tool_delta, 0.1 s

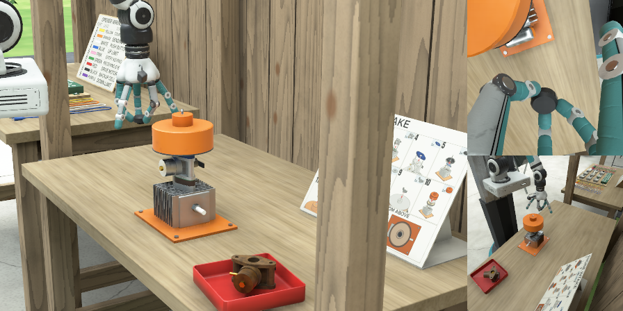R -234 417 1791, 0 100 0, -75 0 66, 29, tips 0 -23 146, 96 -31 142, 13 17 146, -14 18 146, -93 -30 144. Base. Camera 1395, 0 28 96, 100 0 0

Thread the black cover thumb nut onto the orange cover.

R501462453500501481485t500508496i498501501m495494496r506493496l501500500 B500500500
